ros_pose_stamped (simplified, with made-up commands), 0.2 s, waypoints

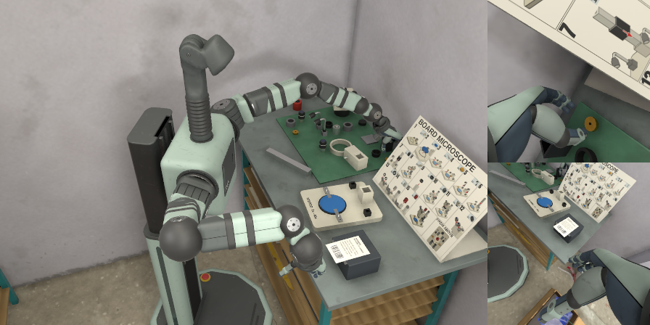R 378 -306 254, -48 5 -88, 71 60 -35, 81, tips 13 -10 103, 18 89 104, 3 90 105, -11 90 102. L 656 475 67, -1 1 -100, -97 -26 1, 37, tips 13 -14 104, 19 -64 105, 5 -64 105, -8 -34 56. Base. Camera 432 -1028 1209, -19 75 -64, 98 21 -4
right_pose: {position: {x: 0.3779, y: -0.3059, z: 0.2539}, orientation: {x: -0.437, y: -0.865, z: 0.088, w: 0.232}}
right_gripper: {position: 0.0806}
right_thumb: {thumb_x: 0.0125, thumb_y: -0.0103, thumb_z: 0.1033}
right_index: {index_x: 0.0177, index_y: 0.0890, index_z: 0.1043}
right_middle: {middle_x: 0.0033, middle_y: 0.0895, middle_z: 0.1053}
right_ring: {ring_x: -0.0105, ring_y: 0.0899, ring_z: 0.1022}
left_pose: {position: {x: 0.6557, y: 0.4751, z: 0.0668}, orientation: {x: 0.794, y: -0.608, z: -0.005, w: 0.001}}
left_gripper: {position: 0.0373}
left_thumb: {thumb_x: 0.0130, thumb_y: -0.0141, thumb_z: 0.1041}
left_index: {index_x: 0.0195, index_y: -0.0640, index_z: 0.1048}
left_middle: {middle_x: 0.0055, middle_y: -0.0639, middle_z: 0.1050}
left_ring: {ring_x: -0.0083, ring_y: -0.0339, ring_z: 0.0560}
base: {forward: 0.0000, left: 0.0000, turn_left: 0.000}

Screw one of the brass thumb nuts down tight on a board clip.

right_pose: {position: {x: 0.3777, y: -0.3053, z: 0.2541}, orientation: {x: -0.441, y: -0.863, z: 0.087, w: 0.231}}
right_thumb: {thumb_x: 0.0125, thumb_y: -0.0102, thumb_z: 0.1033}
right_index: {index_x: 0.0178, index_y: 0.0890, index_z: 0.1043}
right_ring: {ring_x: -0.0106, ring_y: 0.0899, ring_z: 0.1022}
left_pose: {position: {x: 0.6537, y: 0.4730, z: 0.0480}, orientation: {x: 0.793, y: -0.609, z: -0.005, w: 0.000}}
left_thumb: {thumb_x: 0.0131, thumb_y: -0.0140, thumb_z: 0.1041}
left_index: {index_x: 0.0194, index_y: -0.0641, index_z: 0.1048}
left_middle: {middle_x: 0.0051, middle_y: -0.0625, middle_z: 0.1048}
left_ring: {ring_x: -0.0086, ring_y: -0.0339, ring_z: 0.0546}
base: {forward: -0.0002, left: 0.0004, turn_left: 0.000}
